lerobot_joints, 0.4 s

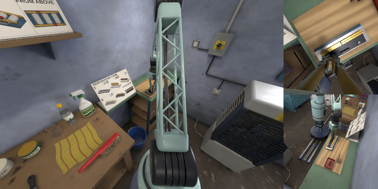R joints 50 44 103 0 33 167, 530 -599 915, 0 0 -100, -60 -80 0, 8. Torso joints 162. Base. Camera 36 147 1600, 50 -57 -65, -75 -66 0
{"j1.pos": 50.1, "j2.pos": 44.3, "j3.pos": 102.7, "j4.pos": 0.0, "j5.pos": 32.9, "j6.pos": 167.1, "grip.pos": 5, "t1.pos": 161.6, "forward.pos": 0.0, "left.pos": 0.0, "turn_left.pos": 0.0}

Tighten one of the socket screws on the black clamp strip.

{"j1.pos": 50.1, "j2.pos": 44.2, "j3.pos": 102.7, "j4.pos": 0.0, "j5.pos": 33.1, "j6.pos": 167.1, "grip.pos": 13, "t1.pos": 161.7, "forward.pos": 0.1, "left.pos": -0.1, "turn_left.pos": 0.0}
